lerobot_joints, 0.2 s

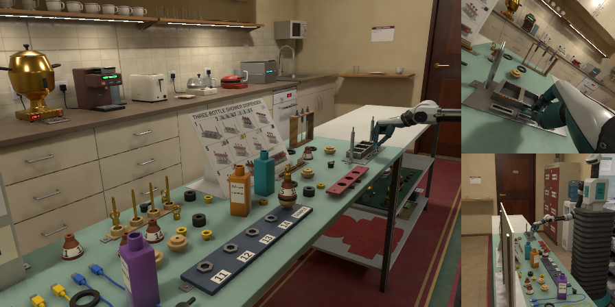R joints 1 15 85 10 -30 14, 511 -339 62, 34 6 -94, 93 -18 33, 0, tips 15 38 124, 23 50 126, 6 53 125, -10 42 56, -22 42 51. Torso joints 459. Base. Camera 136 1138 459, 59 -75 -29, -79 -61 -3
{"j1.pos": 1.1, "j2.pos": 15.1, "j3.pos": 85.3, "j4.pos": 9.8, "j5.pos": -30.1, "j6.pos": 13.9, "grip.pos": 0, "thumb_x.pos": 14.5, "thumb_y.pos": 37.6, "thumb_z.pos": 124.5, "index_x.pos": 23.2, "index_y.pos": 50.3, "index_z.pos": 125.6, "middle_x.pos": 6.1, "middle_y.pos": 53.3, "middle_z.pos": 125.1, "ring_x.pos": -10.0, "ring_y.pos": 42.5, "ring_z.pos": 56.1, "little_x.pos": -21.9, "little_y.pos": 41.9, "little_z.pos": 50.7, "t1.pos": 459.1, "forward.pos": 0.0, "left.pos": 0.0, "turn_left.pos": 0.0}

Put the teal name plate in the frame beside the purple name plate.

{"j1.pos": 1.7, "j2.pos": 16.0, "j3.pos": 84.6, "j4.pos": 15.1, "j5.pos": -30.8, "j6.pos": 10.3, "grip.pos": 0, "thumb_x.pos": 19.1, "thumb_y.pos": 53.4, "thumb_z.pos": 119.2, "index_x.pos": 22.0, "index_y.pos": 47.1, "index_z.pos": 123.5, "middle_x.pos": 5.3, "middle_y.pos": 47.9, "middle_z.pos": 122.2, "ring_x.pos": -10.4, "ring_y.pos": 41.9, "ring_z.pos": 56.7, "little_x.pos": -21.5, "little_y.pos": 41.9, "little_z.pos": 50.5, "t1.pos": 459.1, "forward.pos": 0.1, "left.pos": 0.1, "turn_left.pos": 0.0}
